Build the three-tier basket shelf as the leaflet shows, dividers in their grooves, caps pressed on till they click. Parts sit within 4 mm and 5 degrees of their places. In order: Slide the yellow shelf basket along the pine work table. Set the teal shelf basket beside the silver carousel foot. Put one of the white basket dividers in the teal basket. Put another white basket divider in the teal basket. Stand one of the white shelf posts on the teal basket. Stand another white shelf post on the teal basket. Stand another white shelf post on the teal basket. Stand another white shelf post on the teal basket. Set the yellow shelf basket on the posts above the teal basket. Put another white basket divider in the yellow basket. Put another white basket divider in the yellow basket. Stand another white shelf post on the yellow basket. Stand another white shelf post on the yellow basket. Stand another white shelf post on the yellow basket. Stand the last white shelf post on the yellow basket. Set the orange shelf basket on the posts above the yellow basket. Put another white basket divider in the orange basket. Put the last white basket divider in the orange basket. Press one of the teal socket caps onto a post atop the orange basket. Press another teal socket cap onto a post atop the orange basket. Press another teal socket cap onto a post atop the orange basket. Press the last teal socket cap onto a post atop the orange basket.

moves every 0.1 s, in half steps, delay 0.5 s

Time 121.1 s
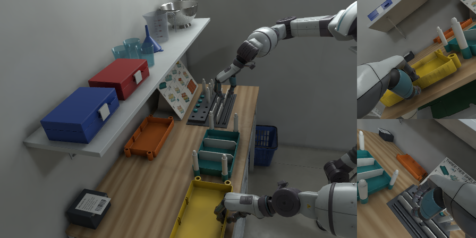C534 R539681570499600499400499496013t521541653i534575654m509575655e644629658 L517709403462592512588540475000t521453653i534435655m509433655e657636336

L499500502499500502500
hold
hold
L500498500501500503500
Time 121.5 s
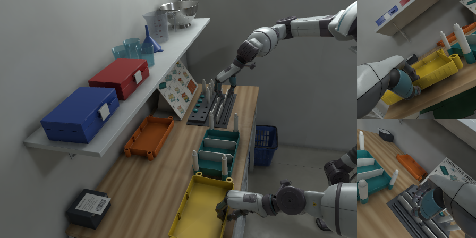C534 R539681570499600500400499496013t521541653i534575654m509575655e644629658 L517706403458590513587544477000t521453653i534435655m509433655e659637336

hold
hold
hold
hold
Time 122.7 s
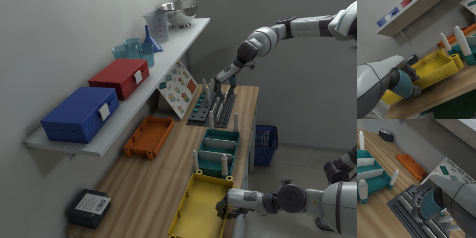C534 R539681570499600500400499496013t521541653i534575654m509575655e644629658 L518703403458590513587544477000t521453653i534435655m509433655e659635335

L513414524
L515420530502498501500
L513432536502498501500t504482494m499511494
L514446545500498500500e487488502
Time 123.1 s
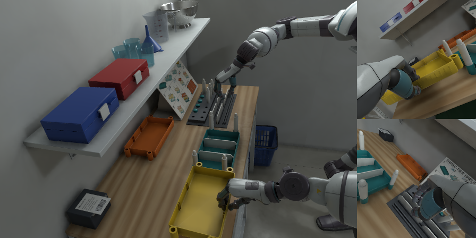C534 R539681570499600500400499496013t521541653i534575654m509575655e644629658 L520691405458590512587544478000t521453653i534435655m509433655e661630333

L514460558
L515472568
L516486582500500500500
L518492591
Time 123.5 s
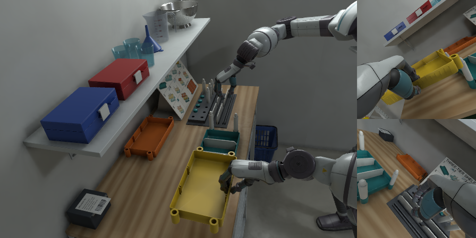C534 R539681570499600500400499496013t521541653i534575654m509575655e644629658 L522675411458590512587544480000t521453653i534435655m509433655e661625332

L518494597
L519496598e447536531
L521498600500500500500e444536534
L519498598e440538539
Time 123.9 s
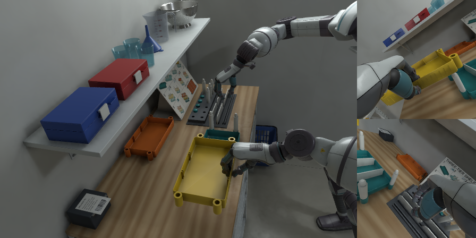C534 R539681570499600500400499496013t521541653i534575654m509575655e644629658 L525669424458590511588543480000t522453653i534435655m510433655e656627334

L519500599e440544545
L519502598e441546548
L519498598e439544553
L522500596e438544557
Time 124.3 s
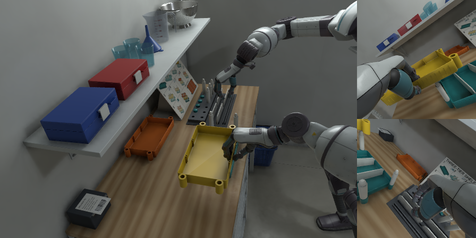C534 R539681570499600500400499496013t521541653i534575654m509575655e644629658 L529669443458590511588543480000t522453653i534435655m510433655e646635339

L519496593e439540560
L517496586500502500500
L515494575
L513496566
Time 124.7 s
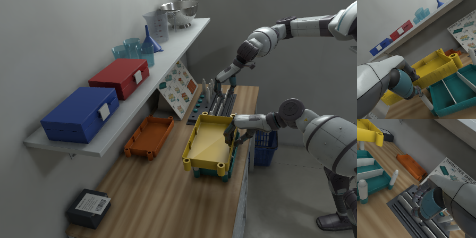C534 R539681570499600500400499496013t521541653i534575654m509575655e644629658 L533669463459590511588543480000t522453653i534435655m510433655e634643349

L512502553
L510508539e478516535
L507514523e489510520
L502512511499500502500
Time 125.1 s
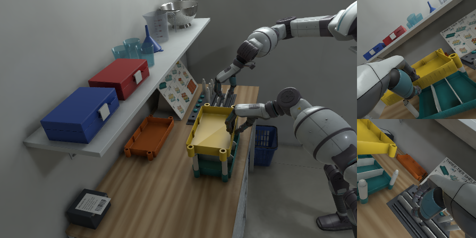C534 R539681570499600500400499496013t521541653i534575654m509575655e644629658 L537669480459591511588542479000t522453653i534435655m510433655e623651361

L501510503
L500502500
hold
hold
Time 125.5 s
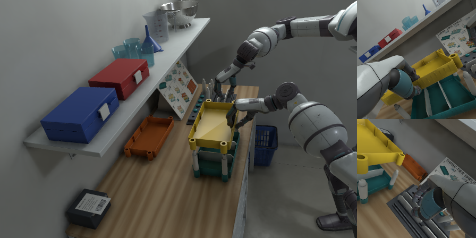C534 R539681570499600500400499496013t521541653i534575654m509575655e644629658 L539670489459591511588542479000t522453653i534435655m510433655e618654367

L502504501i498508497m498511494
L504512501500502500500
L506516502
L504516501497502501500
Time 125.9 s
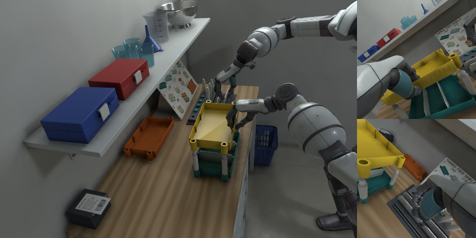C534 R539681570499600500400499496013t521541653i534575654m509575655e644629658 L539671489459591511588542479000t522453653i534435655m510433655e618655368

L504516501
L502516501
L502518501
L500518500
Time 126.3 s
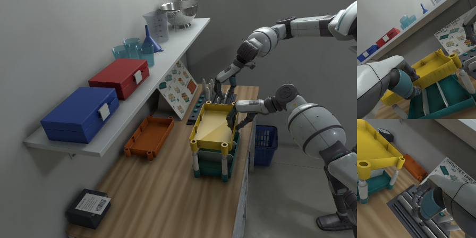C534 R539681570499600500400499496013t521541653i534575654m509575655e644629658 L540673489460591511588542479000t522453653i534435655m509434655e619656368

L500518500
L500516500
hold
hold
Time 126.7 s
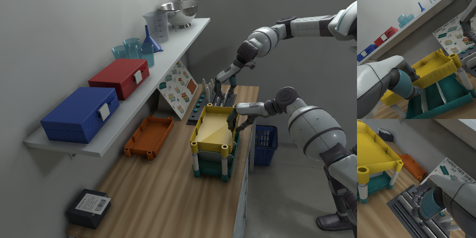C534 R539681570499600500400499496013t521541653i534575654m509575655e644629658 L540677489460591510588542478000t522453653i534435655m509434655e620658368

L500498500502500501500
hold
hold
R496504501500506500500 L500498500500500500500t502491497i499504499m499506497
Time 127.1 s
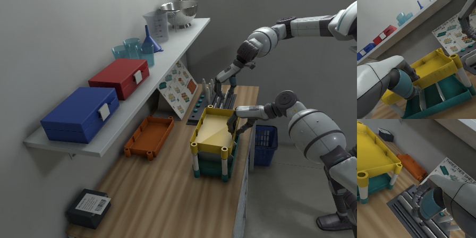C534 R539681570499600500400499496013t521541653i534575654m509575655e644629658 L540680489460591510588542478000t522453653i534435655m509434655e621659368

R491510501500512500500 Lt501500500i500501500m500501500
R484520503501520498500 Lt500501500i500499500m500499500
R479526506501526498500 L500498500
R475532506500532500500 Lt500500499i500499499m500499499e497492497
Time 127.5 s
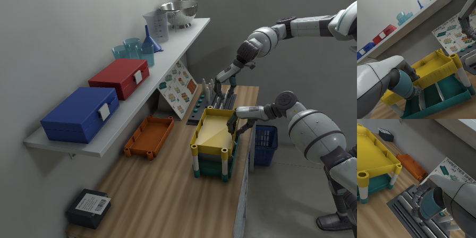C534 R539681570499600500400499496013t521541653i534575654m509575655e644629658 L540680490460591511588542478000t522453653i534435655m509434655e621659368

R474532508502534501500 L500496500t500501500
R477530507502528501500 L500484500t500504500i500494500m500495500
R482526504502522501500 L500472500t500508500i500490500m500491500
R489528502502514501500e487512489 L501454498i499490500m500491500
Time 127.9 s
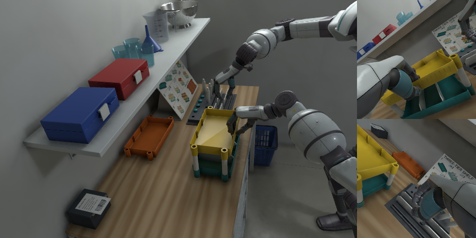C534 R537684571500600499400500509013t521541653i534575654m509575655e640632656 L540680490460591510588541478003t521455654i534433655m509432655e621659368

R496528501 L502446494t500504500
R499518502500502500500 L503452480499500497500t501500500
L505470460t500499500
R500500500 L507486430499502496500e542458438
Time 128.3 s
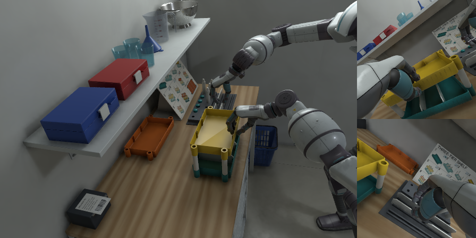C534 R532690572500600500404500528013t521541653i534575654m509575655e636638652 L540677490460591511588542478012t521459653i534428655m509427655e620657368

L509500406499502496500e565452421
L507508386498502493500e582446414
L507516382498502493500e590446417
L501522380499502491500e592442424
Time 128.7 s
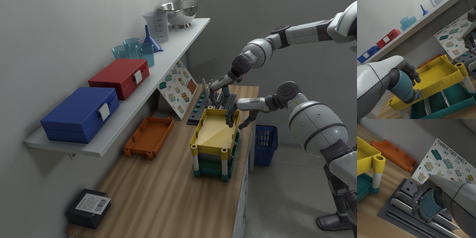C534 R531694573500600499405500531013t521541653i534575654m509575655e635639651 L540668486461591510589541478021t522463653i533422654m509421655e620652365

L499530381499502491500e588444433
L494532382499502491500e585444443
L495534384498502493500e579450453
L494530394498502493500e565454465
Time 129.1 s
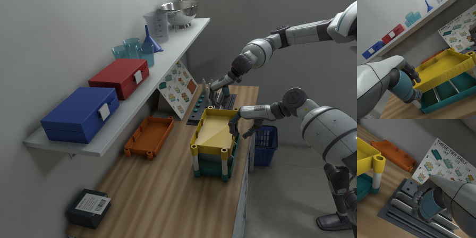C534 R531694572500600500405500531013t521541653i534575654m509575655e635639651 L542670465464593509590537476020t521462653i533422654m509421655e634642349

L495530410498502493500e551462473
L495520435
L498514457499500497500
L499506478
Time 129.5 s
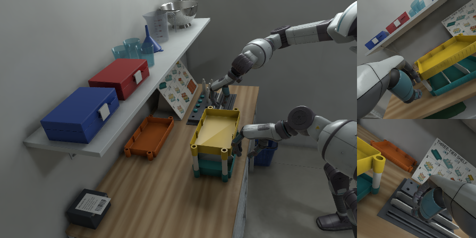C534 R531694573500600499405500531013t521541653i534575654m509575655e635639651 L541676442469595509591532474020t521462653i533422654m509421655e651631337

hold
hold
hold
R500512500
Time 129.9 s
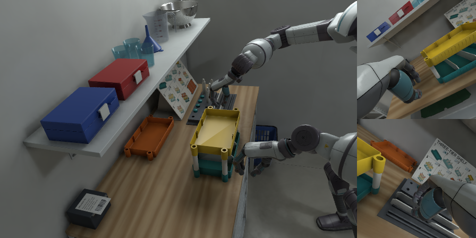C534 R531694572500600500405500531013t521541653i534575654m509575655e635639651 L540681427472596508592529473020t521462653i533422654m509421655e660626332

R500526500500502500500 L500500500
R500538500
R500540500t500502500i500499500m500498500
R500538500t500505500i500496500m500495500
R502530501t500505500m500495500
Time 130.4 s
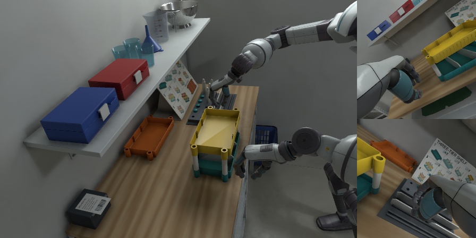C534 R531694573500600500405500531013t521541653i534575654m509575655e635639651 L540681426473596508592528473020t521462653i533422654m509421655e660625332

R500516500t500505500i500496500m500494500
Rt500505500i500496500m500494500
Rt500505500i500496501m500495500
Rt500500499i500496500m500500499
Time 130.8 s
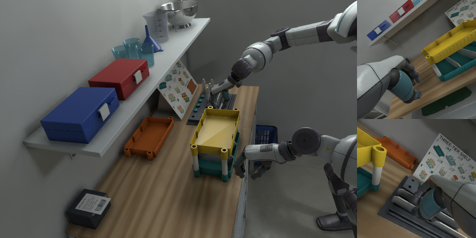C534 R531702573500600500405501532010t521543653i534574654m509573655e636642650 L540681426473596508592528473020t521462653i533422654m509421655e660625332

Rt500505498i500499499m500496498
R500500500t501512496i499496498m499493497
R500492500t502519494i498494497m499490496
R500482500t502521493i498492497m499489495
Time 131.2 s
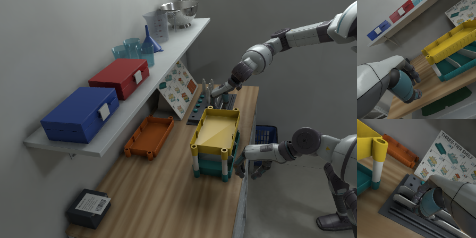C534 R531704573500600500405500532001t521547654i534569655m509568656e636643650 L540681426473596508592528473020t521462653i533422654m509421655e660625332

R500474500
R500472500t502519493
R500476500
R500480500
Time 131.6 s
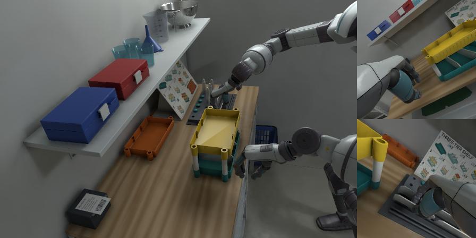C534 R531704573500600500405500532000t521548653i534568654m509568655e636643650 L540681426473596508592528473020t521462653i533422654m509421655e660625332

R500488500
hold
hold
R500486500
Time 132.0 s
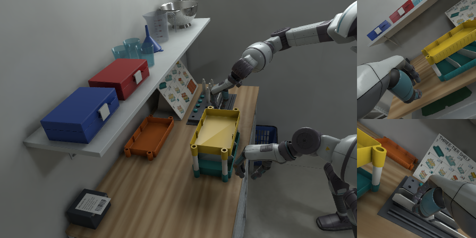C534 R531699573500600500405500532000t521549653i534568654m510567655e636642650 L540681426473596508592528473020t521462653i533422654m509421655e660625332

R501472498500498500500e496484505
R501452492500488500500e499474510
R501442485498478499500e501470511
R501428479496470499500e504466514
R500422475494464498500
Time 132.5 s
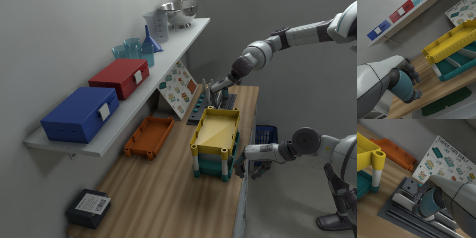C534 R531697573500600500405500532000t521549653i534568654m510567655e635641651 L540681426473596508592528473020t521462653i533422654m509421655e660625332

R502418471492460497500
R500420468492460497500
R498422463494460500500
R496430456496460501500
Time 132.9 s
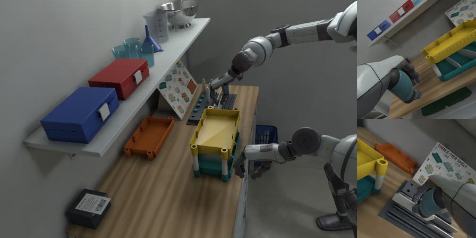C534 R532687571500600499403500523000t521549653i534568654m510567655e635635652 L540681426473596508592528473020t521462653i533422654m509421655e660625332

R493440447496460501500
R490454437496460499500
R485468425498460499500e448504467
R482478416499460502500e442506461
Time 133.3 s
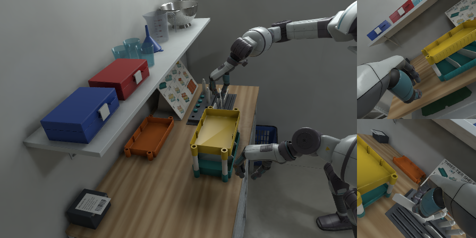C534 R532671564502600495400502496000t521549653i534568654m510567655e634630654 L540681426473596508592528473020t521462653i533422654m509421655e660625332

R483486408499460504500
R482490405499462504500
R481494401501462503500
R480498398501460504500
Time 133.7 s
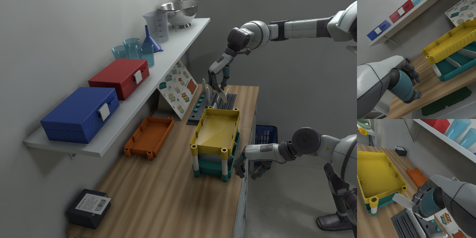C534 R530660553503600494405501468000t521549653i534568654m510567655e626629649 L540681426473596508592528473020t521462653i533422654m509421655e660625332

R481502396501460504500e433512430
R481504396501460504500e436508427
R479502395501462504500
R481504396501462504500
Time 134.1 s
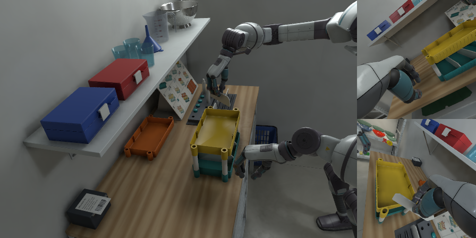C534 R527657535502600495417499444000t521549653i534568654m510567655e613632639 L540681426473596508592528473020t521462653i533422654m509421655e660625332

R480502398501462504500
R480500398501462504500
R481504407501464504500
R484508423501470503500
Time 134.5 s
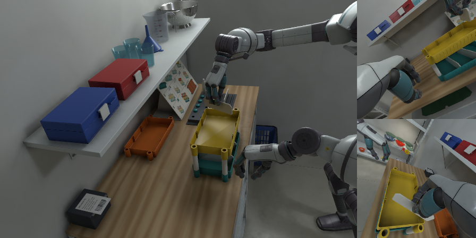C534 R522658514501600497436498423000t521549653i534568654m510567655e600634624 L540681426473596507592528473020t521462653i533422654m509421655e660625332

R490514450501482503500e477500456
R496518473499490502500
R498514493
Rm498488494
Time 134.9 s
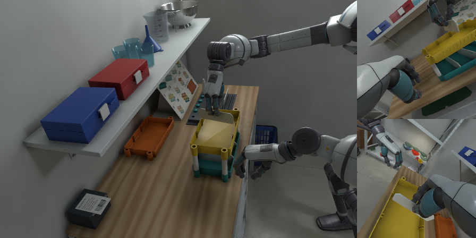C534 R518658494499600497459497409000t521549653i534568654m510567655e588636606 L540681426473596507592528473020t521462653i533422654m509421655e660625332

hold
hold
hold
R501504498
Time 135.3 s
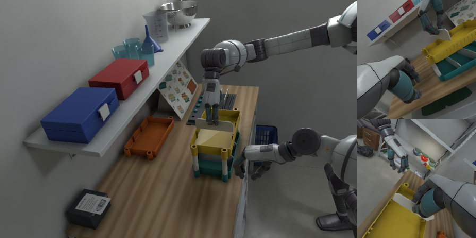C534 R516661484498600498471497404000t521549653i534568654m510567655e585637600 L540681426473596508592528473020t521462653i533422654m509421655e660625332

R501506496498498499500
R501506496
hold
hold
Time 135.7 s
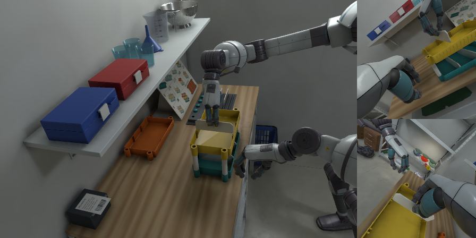C534 R516661484498600497471497404000t521549653i534568654m510567655e585637600 L540681426473596508592528473020t521462653i533422654m509421655e660625332

R499502502500498500500
R499504502
R499508502499498497500
R500510500
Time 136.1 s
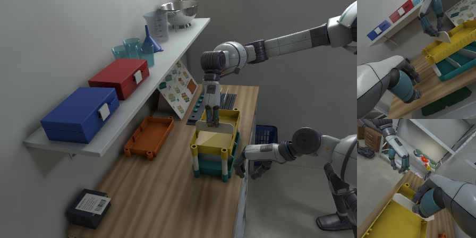C534 R516662484498600497471496404000t521549653i534568654m510567655e585638600 L540681426473596508592528473020t521462653i533422654m509421655e660625332

R500512500
R501512498
R500510500
hold
hold
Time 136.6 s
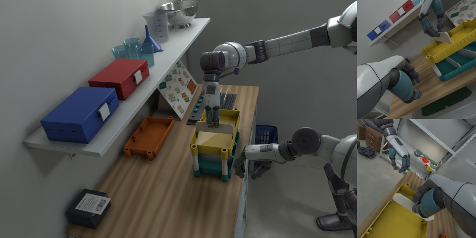C534 R516663484499600496473496404000t521549653i534568654m510567655e586638600 L540681426473596508592528473020t521462653i533422654m509421655e660625332

hold
R500494500
R500486500
R501482498
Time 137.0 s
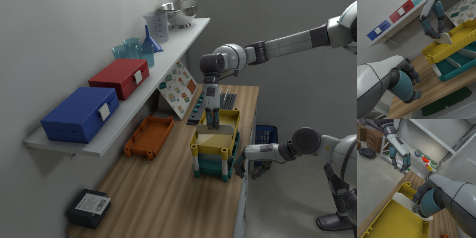C534 R516665484499600496473496404000t521549653i534568654m510567655e586639600 L540681426473596508592528473020t521462653i533422654m509421655e660625332

R500484500
R500488500
hold
hold
hold
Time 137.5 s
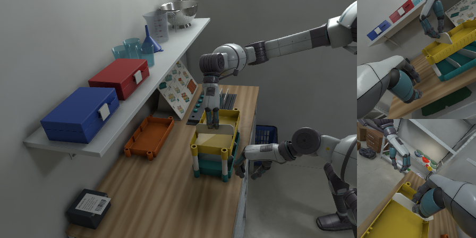C534 R516664484500600496473496404000t521549653i534568654m510567655e585638599 L540681426473596508592528473020t521462653i533422654m509421655e660625332

R500504500501500503500
R501508498502500505500
R501510498501500504500
R500510500
